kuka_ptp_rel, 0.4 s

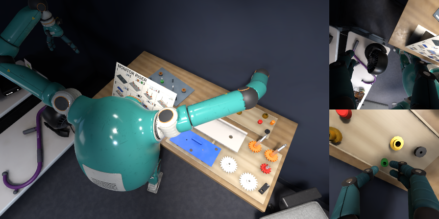R joints 103 90 -124 64 -55 64 60, 445 -624 902, 1 0 -100, -22 98 0, 24, tips 0 -21 145, 12 20 146, -12 20 146. L joints 149 104 -102 104 -61 115 -58, 332 410 1216, -1 -1 -100, 0 -100 1, 126, tips 0 75 145, 12 -74 147, -12 -74 147. Torso joints 464. Base. Camera -321 -329 1876, 51 16 -84, 24 -97 -3

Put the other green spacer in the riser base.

R: PTP_REL {A1 -4.39, A2 -1.80, A3 0.55, A4 -0.82, A5 1.85, A6 -3.55, A7 -0.84}
R: GRIP(24.1)
L: PTP_REL {A1 0.01, A2 0.06, A3 0.02, A4 0.02, A5 -0.01, A6 0.03, A7 -0.02}
